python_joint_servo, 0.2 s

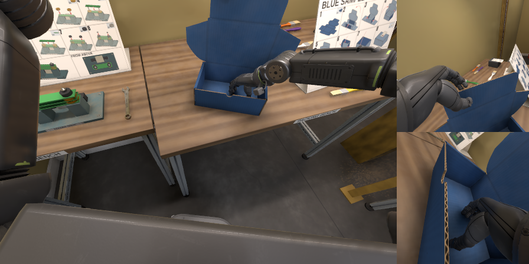R joints 102 35 -124 89 101 -27 1, 586 -103 14, 0 0 -100, 66 75 0, 59, tips 12 3 105, 18 75 105, 3 75 105, -10 76 102, -23 76 91. L joints 119 16 -114 62 121 -33 43, 685 -20 305, 8 -59 -81, -98 12 -18, 23, tips 13 -22 104, 20 -57 105, 5 -57 105, -8 -34 55, -18 -33 49. Torso joints 690. Base. Head 6 57. Camera 120 8 466, 54 5 -84, 10 -99 0
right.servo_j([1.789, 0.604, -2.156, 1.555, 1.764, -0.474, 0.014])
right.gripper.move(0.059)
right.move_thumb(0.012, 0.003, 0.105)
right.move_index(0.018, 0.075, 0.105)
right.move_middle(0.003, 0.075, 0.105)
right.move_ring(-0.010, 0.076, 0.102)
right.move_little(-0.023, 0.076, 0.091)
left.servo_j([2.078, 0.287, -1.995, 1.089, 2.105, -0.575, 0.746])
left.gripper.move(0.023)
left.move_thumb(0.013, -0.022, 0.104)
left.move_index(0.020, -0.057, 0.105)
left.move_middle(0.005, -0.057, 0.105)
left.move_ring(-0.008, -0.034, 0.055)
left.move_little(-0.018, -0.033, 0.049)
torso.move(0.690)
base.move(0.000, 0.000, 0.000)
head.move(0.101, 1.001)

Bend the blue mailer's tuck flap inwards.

right.servo_j([1.764, 0.601, -2.158, 1.539, 1.766, -0.464, -0.001])
right.move_thumb(0.013, 0.004, 0.104)
right.move_little(-0.024, 0.078, 0.091)
left.servo_j([2.062, 0.268, -1.999, 1.077, 2.098, -0.562, 0.755])
left.gripper.move(0.029)
left.move_thumb(0.012, -0.021, 0.105)
left.move_index(0.020, -0.057, 0.106)
left.move_ring(-0.008, -0.033, 0.056)
left.move_little(-0.018, -0.032, 0.050)
torso.move(0.689)
